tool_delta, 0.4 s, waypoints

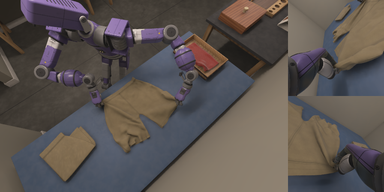R -358 1027 373, 1 100 -3, 24 -4 -97, 0, tips 11 50 120, 22 55 125, 3 59 126, -12 50 122. L 230 977 360, 15 97 -20, 67 5 74, 0, tips 17 -47 121, 19 -58 125, 4 -54 124, -13 -52 122. Base. Camera 1059, -3 92 38, 100 3 0

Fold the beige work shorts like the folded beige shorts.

R500500500t509525485i497479490m501487494r500500500 L503522512499498494501t503473484i501523490m500509496r500499500 B500500500
